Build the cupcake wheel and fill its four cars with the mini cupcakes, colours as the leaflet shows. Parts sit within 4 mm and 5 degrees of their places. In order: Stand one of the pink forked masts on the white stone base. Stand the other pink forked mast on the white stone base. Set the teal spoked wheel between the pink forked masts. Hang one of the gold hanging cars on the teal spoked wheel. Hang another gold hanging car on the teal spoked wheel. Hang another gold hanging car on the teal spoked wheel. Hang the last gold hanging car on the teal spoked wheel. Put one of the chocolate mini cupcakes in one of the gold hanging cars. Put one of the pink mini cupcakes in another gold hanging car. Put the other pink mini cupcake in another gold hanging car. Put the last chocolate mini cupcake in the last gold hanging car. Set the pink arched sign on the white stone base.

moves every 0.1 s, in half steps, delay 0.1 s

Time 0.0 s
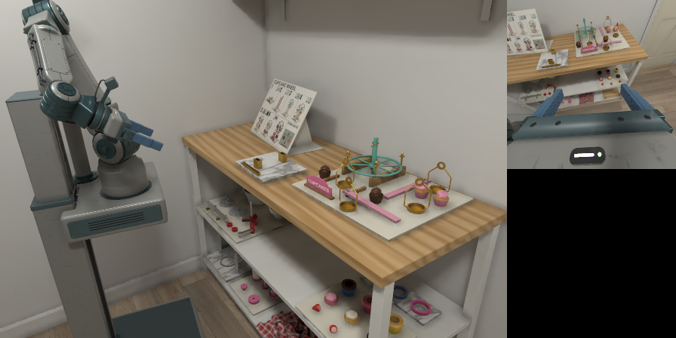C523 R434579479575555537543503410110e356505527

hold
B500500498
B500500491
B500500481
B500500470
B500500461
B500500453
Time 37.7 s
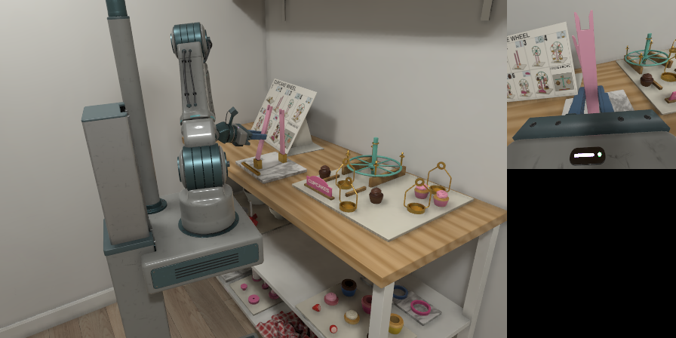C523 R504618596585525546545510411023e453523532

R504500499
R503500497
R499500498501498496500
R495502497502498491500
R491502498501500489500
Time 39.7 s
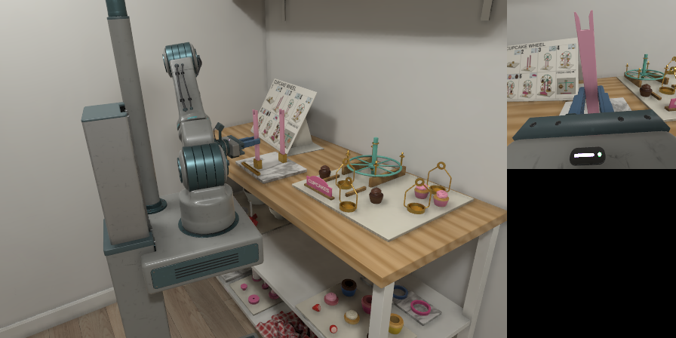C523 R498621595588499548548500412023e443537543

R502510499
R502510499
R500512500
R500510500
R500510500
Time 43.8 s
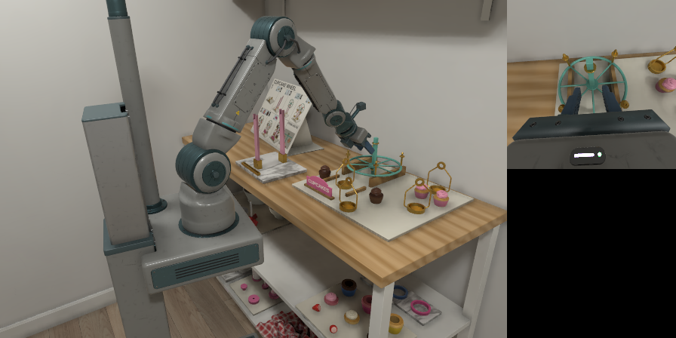C523 R596626565560571537553499415040e513521505

hold
hold
R500500500
hold
hold
R507510504
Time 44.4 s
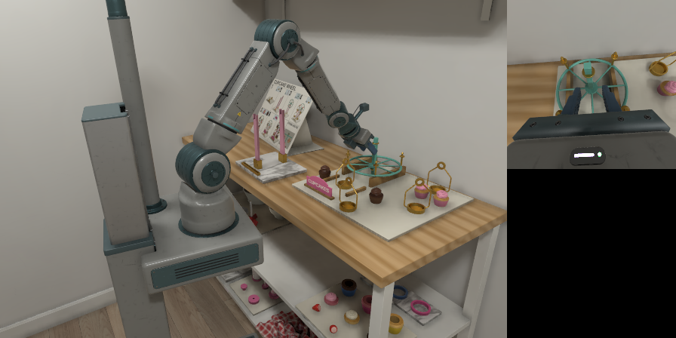C523 R598627566560571537552500415040e515523505

R515520511
R525534518501500502500
R529538524
R530538521
R525532516
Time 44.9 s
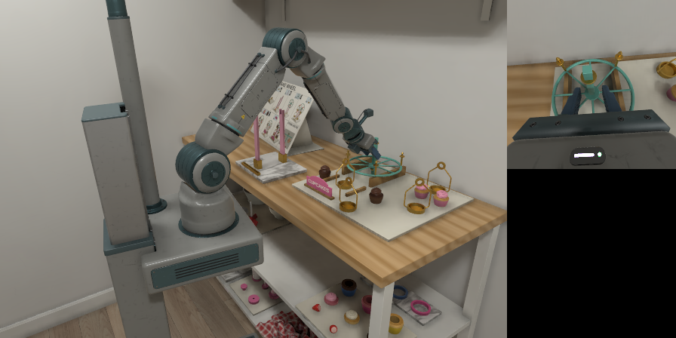C523 R603634570560571537552500415040e519528508

R517522510
R510512506
hold
hold
R500500500
R500500500500500500460
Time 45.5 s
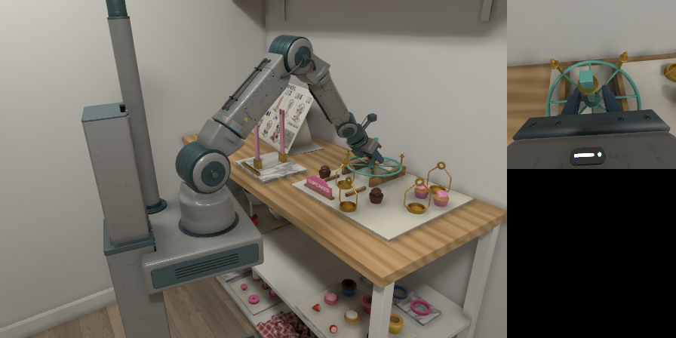C523 R607638572560571537552500415040e524533511

hold
hold
hold
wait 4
R500490500
R500476500
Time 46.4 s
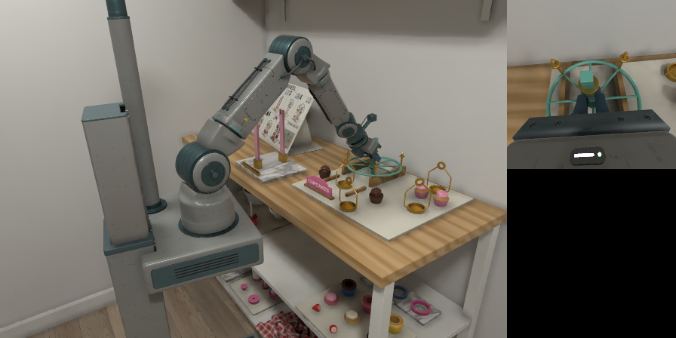C523 R607638572560571537553500415011e524533511

R500450500
R496432501502502501500
R479426506516514504500
R460434512531526507500
R447448518543534507500
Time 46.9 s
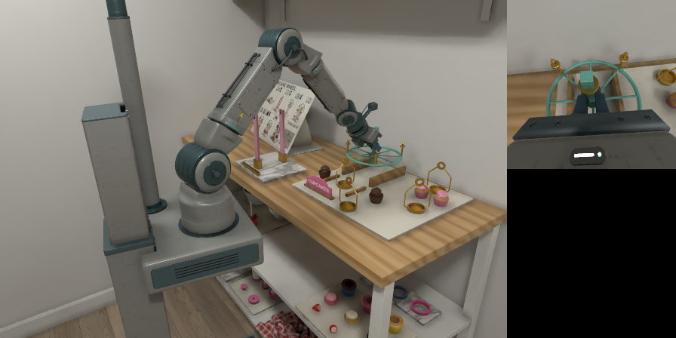C523 R606628572560571537551502414011e516527511

R443456521551534507500e510474435
R442464523555532506500e520484435
R440464524557530506500
R437466520560528507500
R434468517561526511500
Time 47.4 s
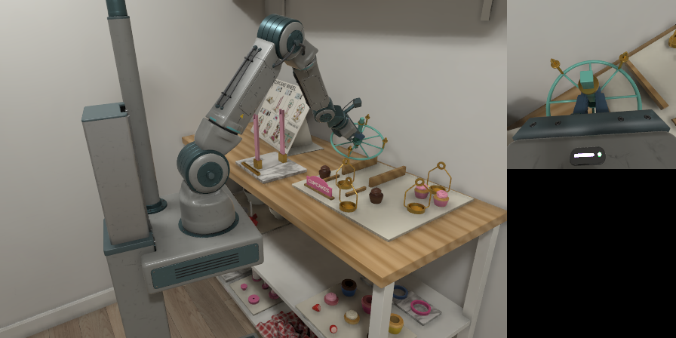C523 R591615578569555547522545414011e517521497

R431472514560526517500
R435476511555526521500
R456486507535516514500
hold
R500500500
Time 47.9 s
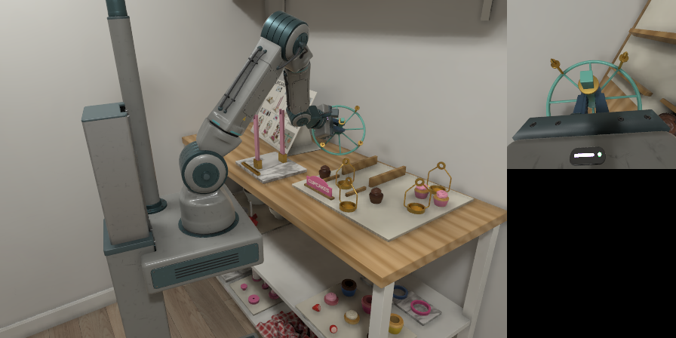C523 R575608581574541553498581441011e518520491

R500500500500500500500
hold
hold
R502498499
R502496499e506504492
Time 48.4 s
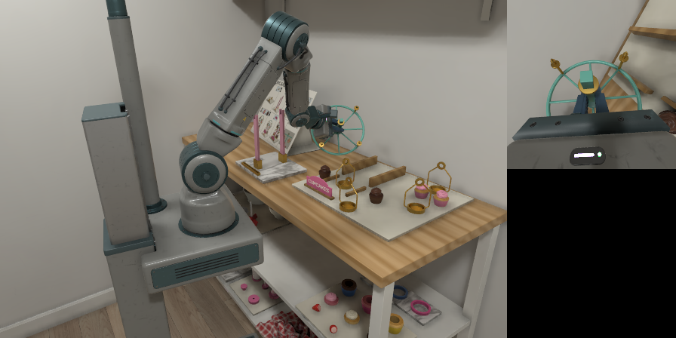C523 R575609581574541553497581442011e519520491

R503494497e511506487
Re510506489
R502496499
hold
hold
